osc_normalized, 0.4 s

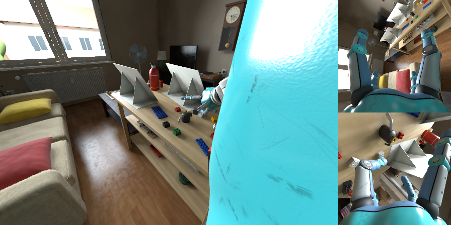R 222 -545 170, 50 -64 -58, 15 -59 79, 48, tips 0 -31 123, 96 0 109, 0 31 123, -90 0 114. L 422 310 452, 13 -96 -26, -96 -6 -25, 126, tips 0 73 123, 73 0 123, 0 -73 123, -73 0 123. Base. Head -60 30. Camera 122 -78 385, 44 -75 -50, -86 -51 0

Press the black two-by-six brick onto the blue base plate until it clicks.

[0.000, 0.000, 0.000, 0.000, 0.000, 0.000, 0.25, 0.000, 0.000, 0.000, 0.000, 0.000, 0.000, 0.000, 0.000, 0.000, 0.000, 0.000, 0.000, 0.000, 0.000, 0.000, 0.000, 0.000, 0.000, -1.00, 0.000, 0.000, 0.000, 0.000, 0.000, 0.000, 0.000, 0.000, 0.000, 0.000, 0.000, 0.000, 0.582, -0.007, -0.233, 0.000, 0.000]
